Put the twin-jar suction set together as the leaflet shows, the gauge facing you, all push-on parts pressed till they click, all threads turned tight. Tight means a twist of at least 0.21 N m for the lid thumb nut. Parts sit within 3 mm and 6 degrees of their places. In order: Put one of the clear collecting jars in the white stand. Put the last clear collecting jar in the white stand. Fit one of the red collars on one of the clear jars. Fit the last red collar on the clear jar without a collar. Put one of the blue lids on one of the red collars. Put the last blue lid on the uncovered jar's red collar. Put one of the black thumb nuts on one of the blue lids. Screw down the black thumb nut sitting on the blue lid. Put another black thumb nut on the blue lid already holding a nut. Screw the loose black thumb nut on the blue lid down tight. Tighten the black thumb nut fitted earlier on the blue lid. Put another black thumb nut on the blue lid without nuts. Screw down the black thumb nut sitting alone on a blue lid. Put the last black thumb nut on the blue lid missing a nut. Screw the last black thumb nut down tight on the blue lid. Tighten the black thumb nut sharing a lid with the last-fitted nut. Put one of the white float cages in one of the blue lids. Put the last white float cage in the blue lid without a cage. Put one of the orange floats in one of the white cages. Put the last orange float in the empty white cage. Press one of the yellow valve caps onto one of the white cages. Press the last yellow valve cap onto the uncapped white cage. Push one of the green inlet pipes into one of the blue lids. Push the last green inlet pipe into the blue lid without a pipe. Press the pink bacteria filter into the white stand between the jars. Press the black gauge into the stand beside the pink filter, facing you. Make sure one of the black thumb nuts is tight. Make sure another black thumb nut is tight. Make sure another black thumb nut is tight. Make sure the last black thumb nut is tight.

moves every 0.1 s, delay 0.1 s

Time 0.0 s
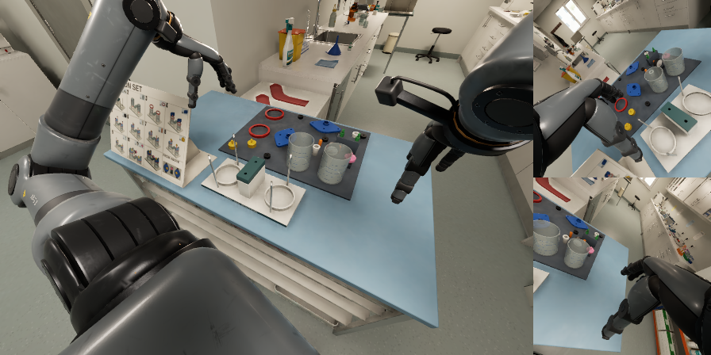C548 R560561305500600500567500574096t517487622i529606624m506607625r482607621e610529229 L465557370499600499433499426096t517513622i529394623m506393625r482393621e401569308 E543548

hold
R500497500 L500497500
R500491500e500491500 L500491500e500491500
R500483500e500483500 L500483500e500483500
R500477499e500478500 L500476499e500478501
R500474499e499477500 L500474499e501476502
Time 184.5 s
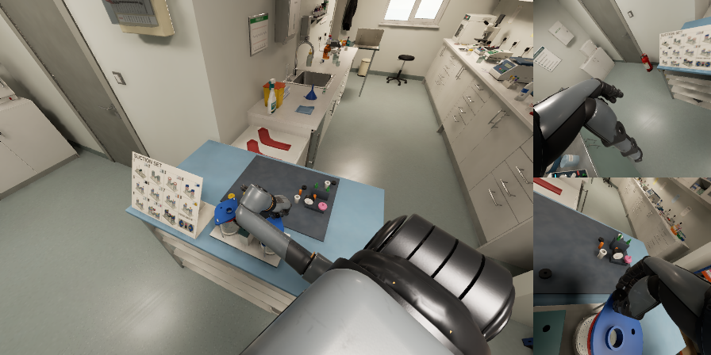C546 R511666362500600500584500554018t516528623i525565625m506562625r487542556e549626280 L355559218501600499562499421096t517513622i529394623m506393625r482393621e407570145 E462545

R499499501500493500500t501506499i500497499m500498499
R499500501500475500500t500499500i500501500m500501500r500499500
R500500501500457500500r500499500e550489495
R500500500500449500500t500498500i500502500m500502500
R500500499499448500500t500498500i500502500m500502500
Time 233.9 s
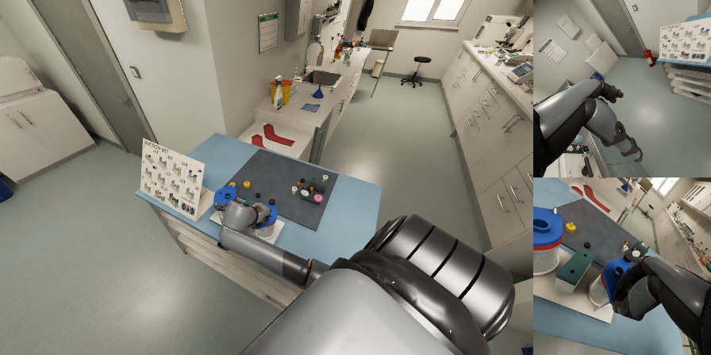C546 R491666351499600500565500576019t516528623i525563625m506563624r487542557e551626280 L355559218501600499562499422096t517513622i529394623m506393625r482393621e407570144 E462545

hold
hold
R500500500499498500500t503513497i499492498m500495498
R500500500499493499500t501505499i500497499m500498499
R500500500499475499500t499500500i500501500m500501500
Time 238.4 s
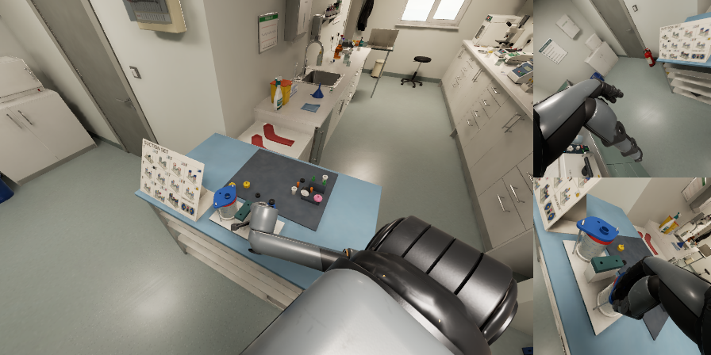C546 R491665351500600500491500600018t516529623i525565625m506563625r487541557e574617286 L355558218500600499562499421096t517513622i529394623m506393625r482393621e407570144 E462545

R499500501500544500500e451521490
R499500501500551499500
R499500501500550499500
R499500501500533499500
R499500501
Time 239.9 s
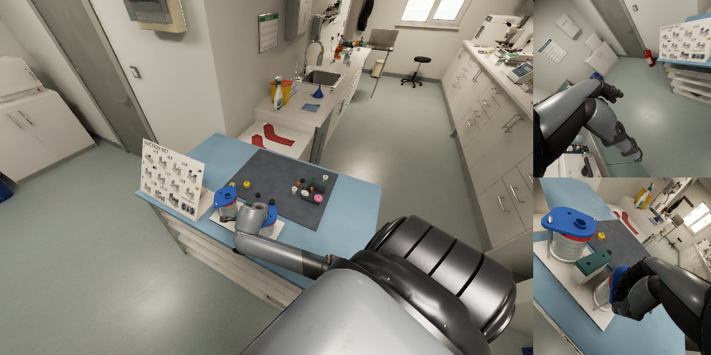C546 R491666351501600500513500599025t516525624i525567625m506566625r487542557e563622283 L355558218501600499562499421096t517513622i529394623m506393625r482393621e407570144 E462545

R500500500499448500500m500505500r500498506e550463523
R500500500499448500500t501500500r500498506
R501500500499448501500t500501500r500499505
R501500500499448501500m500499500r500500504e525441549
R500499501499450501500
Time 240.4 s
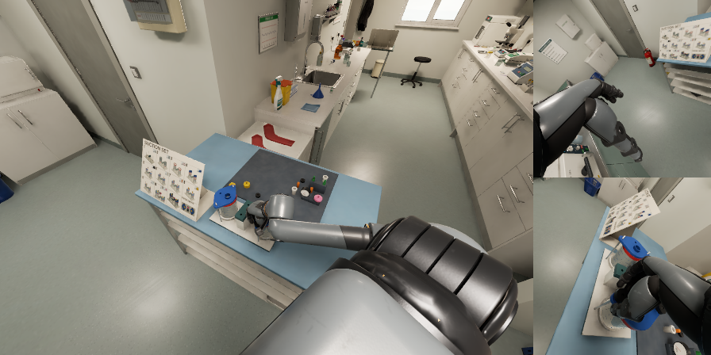C546 R491666350502600500425501566033t517522624i526571625m506572625r487540565e588602297 L355559218501600499562499421096t517513622i529394623m506393625r482393621e407570144 E462545

R501499502499456501500
R502498504499463501500
R502499504499467500500
R502498503500466500500
R501498501499465500500
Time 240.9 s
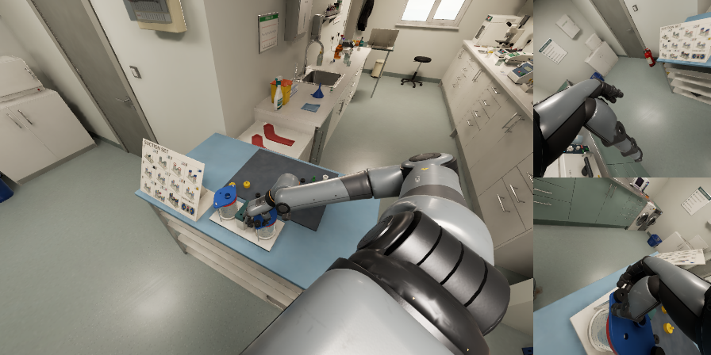C546 R491666351501600500400502496032t517522624i526571625m506571625r487540566e586573322 L355558218501600499562499421096t517513622i529394623m506393625r482393621e407570144 E462545

R499498500499465500500
R498499499499475501500
R498499500
hold
hold
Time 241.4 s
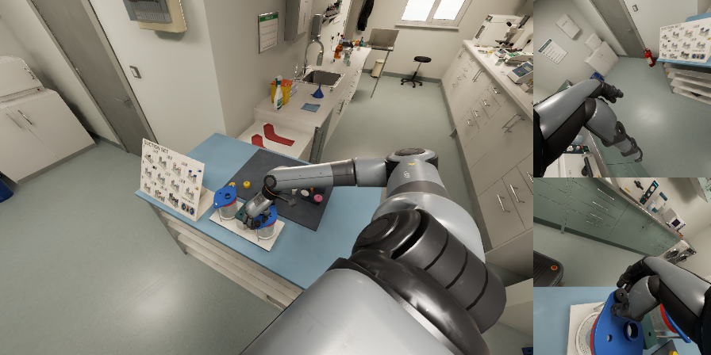C546 R491666351500600500410500456032t517522624i526571625m506571625r487540566e579574327 L355558218501600499562499421096t517513622i529394623m506393625r482393621e407570144 E462545

Rt500502500i500497500m500497500
Rt500505500i499494500m500494500
R500500500500502500500t500505500
R500500500500506500500t500505500i499494500m500494500
R501500500500518500500t500504500m500494500
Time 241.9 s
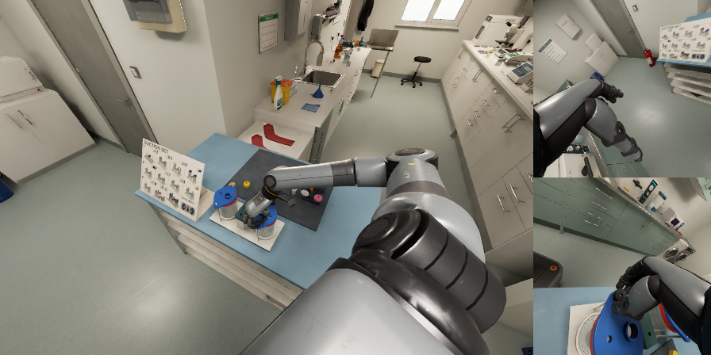C546 R491666351500600500409500458023t517527624i525566625m506566625r487540566e579574327 L355558218501600499562499421096t517513622i529394623m506393625r482393621e407570144 E462545

R501500501500529500500t500502499i500497499m500498499
R501500500500533500500t501508498i500495498m500497498r500500499e517499487
R501501499500533500500t502513496i499492497m500494496r500500497e519514479
R500500499500533501500t502515496i499490497m500493497e519530470
R499500499501534501500m500492497r500500497
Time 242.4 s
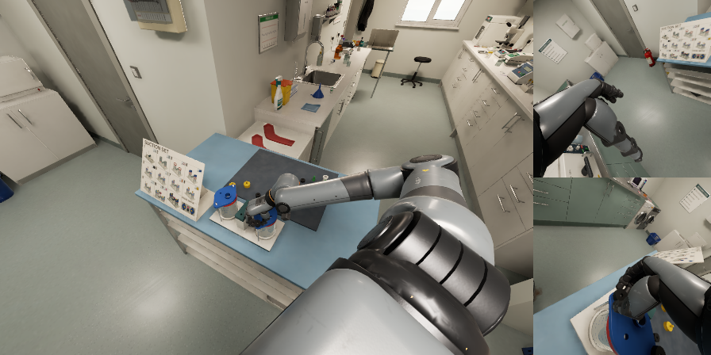C546 R491666351501600499401501511019t516529623i525565625m506563624r487540565e586574321 L355558218501600499562499421096t517513622i529394623m506393625r482393621e407570144 E462545

R499500498501541500500t503515496r500500497
R499500499501549500500
R500500500501553500500r500500497
R500500500501553499500
R500500500501553499500r500500497
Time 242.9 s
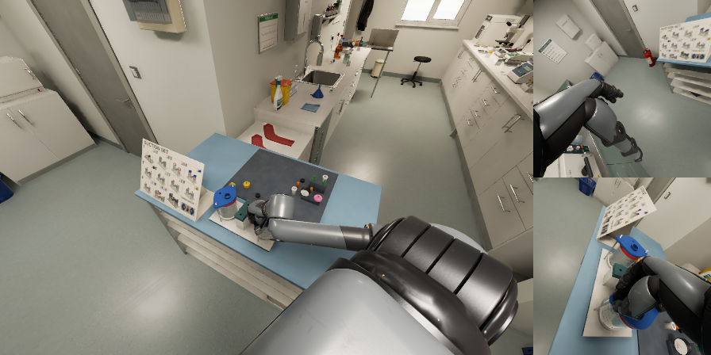C546 R491666351500600499442501582019t516529623i525565625m506563624r487540560e587602297 L355558218501600499562499421096t517513622i529394623m506393625r482393621e407570144 E462545

R500500500501553499500e454540471
R500500500501552499500
R500500500501552499500r500501499
R500499500500552499500e440520491
R500499500500550499500
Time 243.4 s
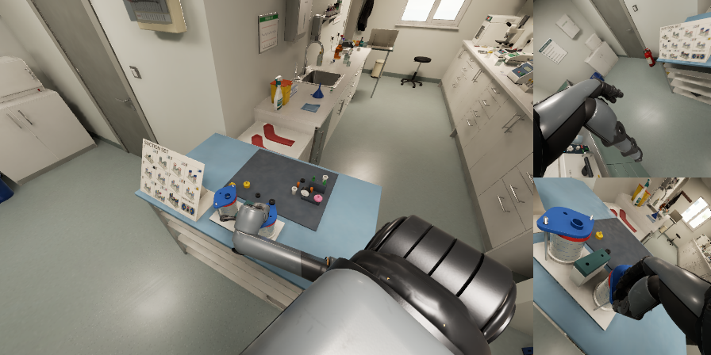C546 R491666351499600500536501593019t517528623i525565625m506563624r487541558e562623282 L355558218500600499562499421096t517513622i529394623m506393625r482393621e407570145 E462545

R500500499500533499500m500494498r500501499
R500499499500513499500
R500499499
hold
Rt502510497i499493498m500495498r500501500
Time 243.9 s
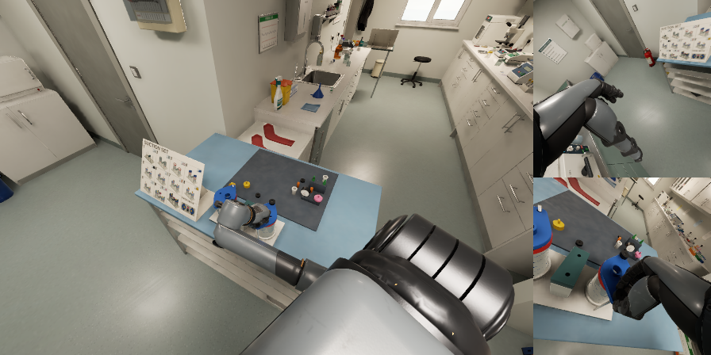C546 R491666351500600500569500572019t516529623i525565625m506563625r487542557e546627280 L355559218501600499562499421096t517513622i529394623m506393625r482393621e407570144 E462545

Rm500496498
R500500499500499499500t501506499i500496499m500498499
R500500499500497500500t500501500i500499500m500499500r500499500
R500500500500487500500t500499500i500501500m500501500
R500500500500468500500t500498500i500501500m500501500e539494505
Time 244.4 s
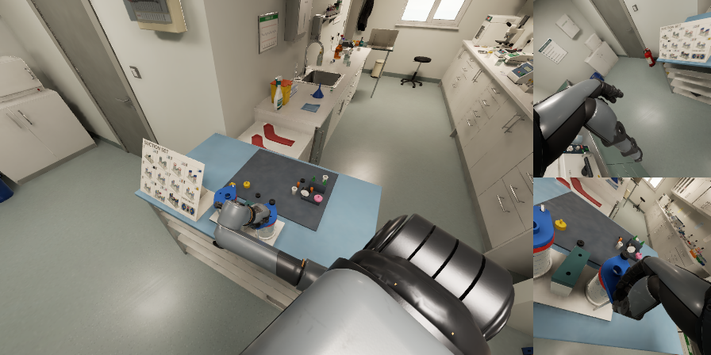C546 R491666351500600500566500575021t517528623i525566625m506564625r486542557e547627280 L355559218501600499562499421096t517513622i529394623m506393625r482393621e407570144 E462545

R500500500500454500500t500498500i500502500m500502500
R501500500499448500500t500497500i500502500m500503500
R501500500499448501500t500496500i500504500m500507500r500499503e557473514
R500500499499448501500t500496500r500499505
R500500499499448501500t500498500m500503500r500499505
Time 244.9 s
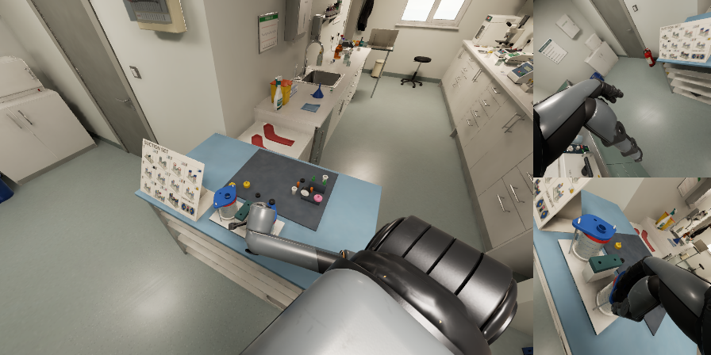C546 R491666351501600500484500599029t517523623i526569625m506569625r487541558e572618285 L355558218501600499562499421096t517513622i529394623m506393625r482393621e407570144 E462545

R501500500499448501500r500499506e540452535
R500499501499449501500r500500505
R500499501499450501500r500500504
R500499502499453501500
R501498503499460501500
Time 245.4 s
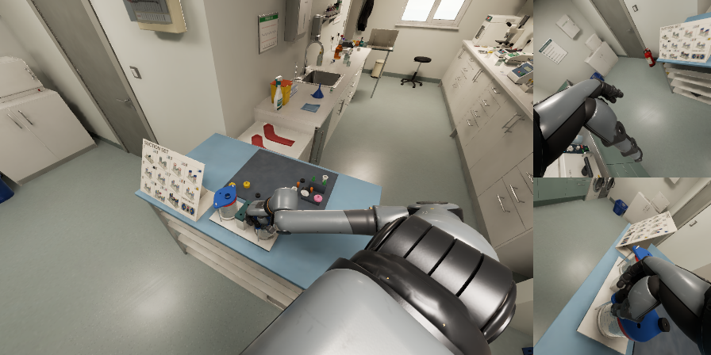C546 R490666350502600500409501542032t517522623i526571625m506571625r487540566e590592306 L355558218500600499562499421096t517513622i529394623m506393625r482393621e407570144 E462545

R502498504499465500500
R502498504500467500500
R501498503500466500500
R500499500499465500500
R498498499498469500500
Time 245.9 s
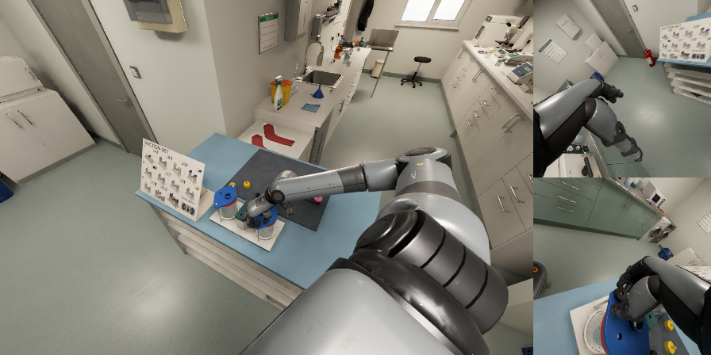C546 R492666351501600501403502476032t517522623i526571625m506571625r487540566e583572325 L355559218501600499562499421096t517513622i529394623m506393625r482393621e407570144 E462545

R498498500498483500500
hold
hold
hold
R500499500500501501500t500504500i499494499m500495499
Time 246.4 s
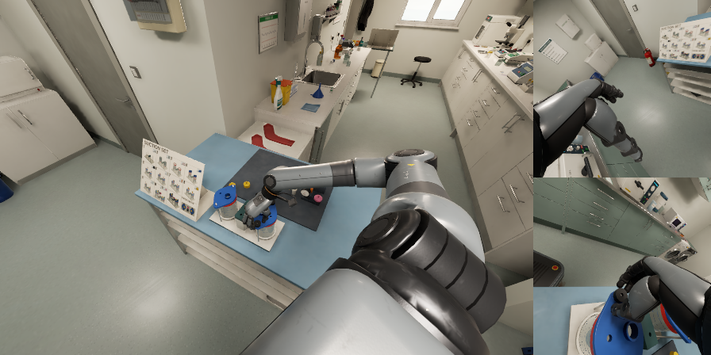C546 R491666351501600500410501456032t517522623i526571625m506571625r487540566e579575327 L355559218501600499562499421096t517513622i529394623m506393625r482393621e407570144 E462545

Rt500505500m500494499
R500500500500503501500i499494500m500494500
R500500500500506500500t500504500i500501500m500495500
R501501500500517500500t500503500m500501500
R501501501500529500500t500501500
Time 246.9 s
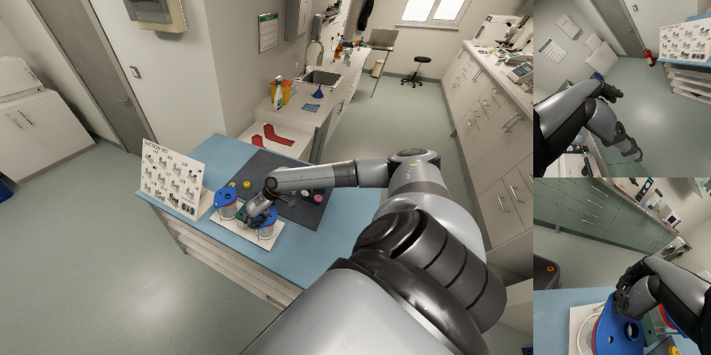C546 R491666351500600500407500464022t517527623i525567625m506565625r487540566e580574326 L355559218501600499562499421096t517513622i529394623m506393625r482393621e407570144 E462545

R501500500500532500500t501504499i500494499m500497499e515497489
R500499499500524501500t501509498i499491499m500493498r500500497
R499499499500515501500t502514496i499490498m500491497
R499500499500512500500r500500497
R499500499500511500500t502515496i499491498m500492498r500500497
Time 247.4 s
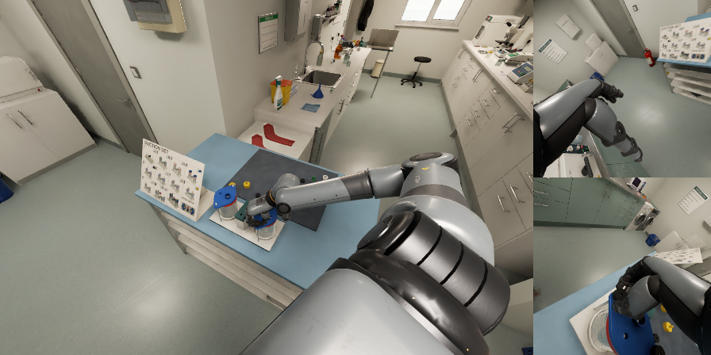C546 R491666351500600499400500507019t516529623i525565625m506564624r487540564e586573322 L355559218501600499562499421096t517513622i529394623m506393625r482393621e407570144 E462545

R500500499501511501500m500493498r500500497
R500500499501510500500r500500497
R500500499500510500500r500500497
R500500499500511500500
R500500499500511500500r500501498
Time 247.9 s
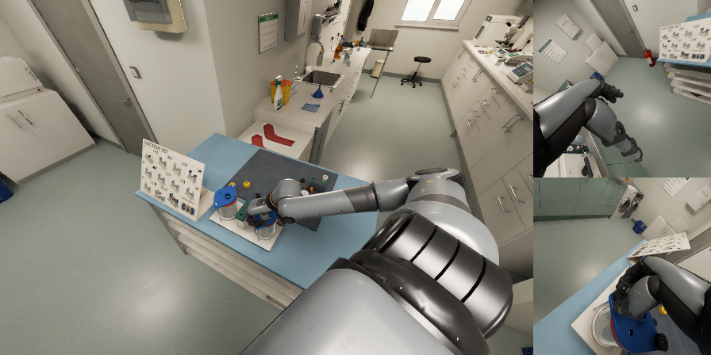C546 R491666351500600500404500527019t516529623i525565625m506563625r487540559e589579316 L355559218501600499562499421096t517513622i529394623m506393625r482393621e407570144 E462545

R499500499500515500500
R498501498500530500500
R499501498500545500500t504515496r500501499
R500500499500552500500e482560450
R499501499500553499500
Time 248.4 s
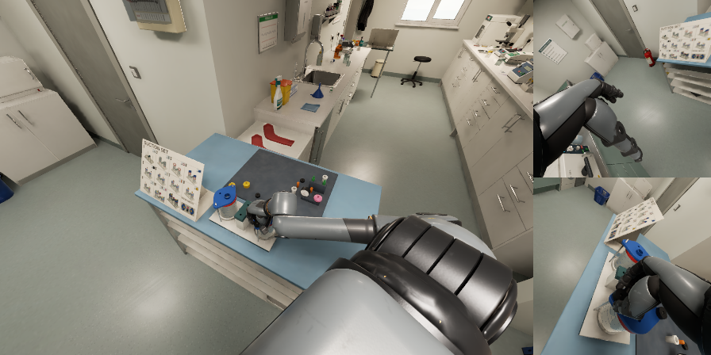C546 R490666351499600499432500573019t516529623i525565625m506563625r487542558e589597301 L355558218500600499562499421096t517513622i529394623m506393625r482393621e406570144 E462545

R499501499501553499500
R499500500501553499500e451540474
R499500500500552500500
R499500500500552500500
R499500501500552499500e439519494
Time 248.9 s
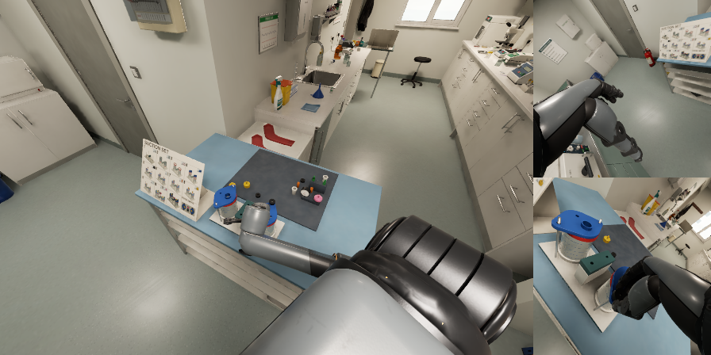C546 R491666351498600500524501597019t517529623i525565625m506562624r487542557e568621284 L355559218501600499562499421096t517513622i529394623m506393625r482393621e407570145 E462545

R498500500499545499500
R498500500499526499500
R499500500
hold
hold
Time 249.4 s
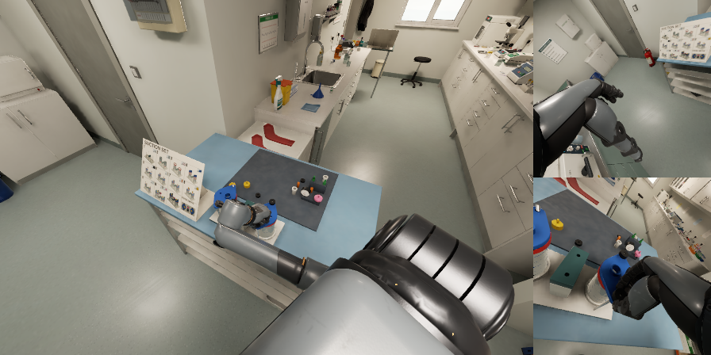C546 R491666351499600500570501572019t517529623i525565625m506562625r487542557e547626281 L355559218501600499562499421096t517513622i529394623m506393625r482393621e407570144 E462545

R499500500500498499500t501510497i500494498m500496498
R499501501500493499500t500502500i500499500m500499500
R499501501500475499500t500499500i500501500m500501500
R499500501500457500500t500499500i500501500m500502500e550489507
R500501500500449500500t500498500i500502500m500502500
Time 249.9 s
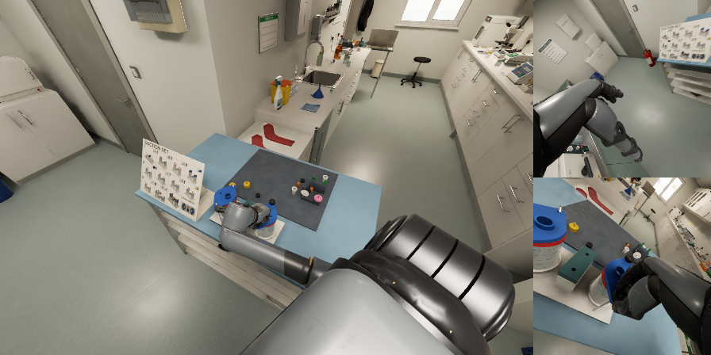C546 R491666351501600500549499587021t516527624i525566625m506564625r487542557e552626282 L355559218501600499562499421096t517513622i529394623m506393625r482393621e407570145 E462545

R501501500499448500500t500498500i500502500m500502500
R500500500499447501500t500495500i501506500m500507500r500499502e555468518
R500500499499447501500t500495500i500504500r500499505
R500500499499448501500m500504500r500498506
R500499500499448501500t501500500r500499506e532447541
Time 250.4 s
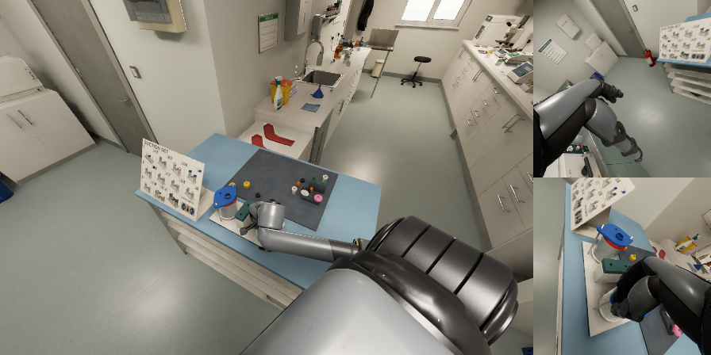C546 R491666351501600500454501589033t517522624i526571625m506571625r487541560e581611291 L355558218501600499562499421096t517513622i529394623m506393625r482393621e407570144 E462545

R500499501499448501500t500501500r500500505
R501499501499451501500r500500503
R501498502499458501500
R501498503499465500500r500500501
R502499503499469500500
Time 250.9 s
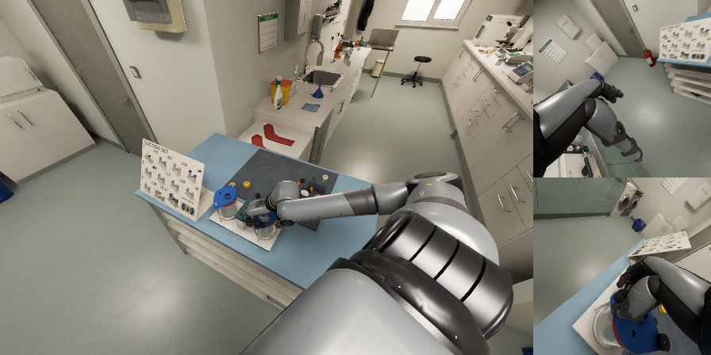C546 R490666350501600500402501520033t517522624i526571625m506571625r487540566e589581315 L355558218500600499562499421096t517513622i529394623m506393625r482393621e407570144 E462545

R502498503500469500500
R501498502500467500500
R499499500499466500500
R498498499498473500500
hold
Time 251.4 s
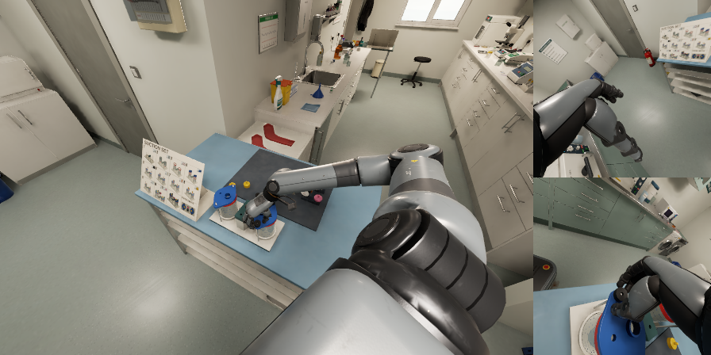C546 R491666351500600501408501462033t517522624i526571625m506571625r487540567e580571327 L355558218501600499562499421096t517513622i529394623m506393625r482393621e407570144 E462545

R499499500499497500500
hold
hold
Rt500505500i499493500m500495500
R500500500500501500500
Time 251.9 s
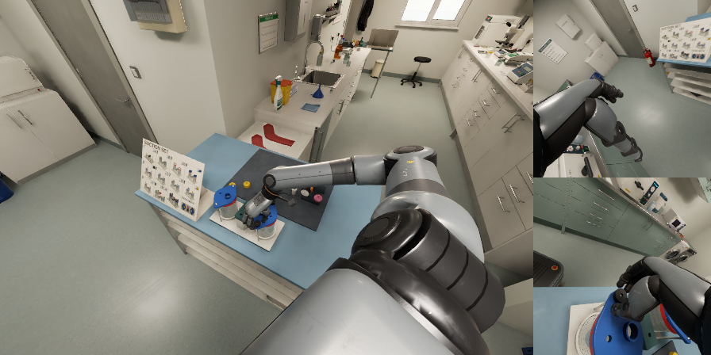C546 R491666351500600500410500456032t517522624i526571625m506571625r487540567e578573328 L355558218501600499562499421096t517513622i529394623m506393625r482393621e407570145 E462545

R500500500500503500500t500505500i499493499m500494500
R500500500500506500500t500505500i500497499m500494500
R500501500500517500500m500494500
R501501501500527500500t500499500m500494500
R501500500500531500500t501506498i500496499m500498498r500500499e516496489
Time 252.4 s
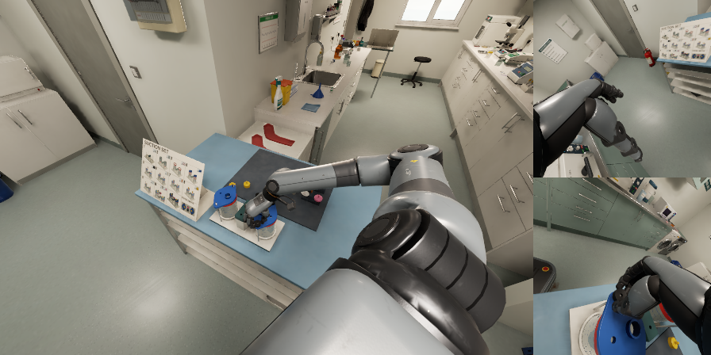C546 R491666351501600500404501473021t516527624i525566625m506563625r487540567e580571327 L355558218501600499562499421096t517513622i529394623m506393625r482393621e407570144 E462545

R500500499500532500500t502512497i499493498m500496497r500500497e519512481
R499501498500532501500t502517495i499490497m500494496e521531470
R499500498501531501500r500500497e519546460
R499500498501536501500i499492498r500500497
R499500498501545500500t504516496r500500497
